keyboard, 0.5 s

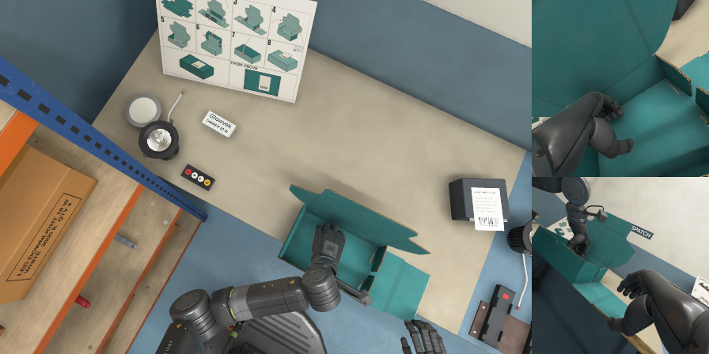R 366 947 -188, -9 74 67, 2 -67 74, 51, tips 15 14 124, 21 80 125, 4 80 125, -13 80 122, -28 82 109. L 177 966 26, -1 100 0, -39 0 -92, 47, tips 15 -16 125, 21 -79 125, 4 -78 125, -12 -79 122, -27 -81 109. Base. Camera 1762, 1 97 22, 100 -1 0

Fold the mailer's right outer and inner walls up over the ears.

R> a23 f61 s14 i17 e1 l3 z3 little 0 2 0 L> a9 f16 s5 e5
